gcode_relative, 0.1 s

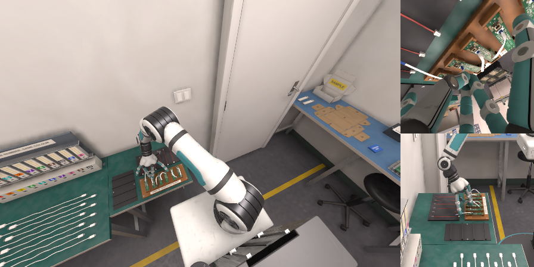R 468 298 861, -53 15 -84, -81 21 55, 0, tips 0 -6 148, 97 -32 141, 6 5 151, -6 5 151, -98 -32 141. Base. Camera 13 158 1731, 58 -26 -77, -40 -92 0

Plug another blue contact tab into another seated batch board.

G91 G1 X-0.4 Y0.9 Z0.0
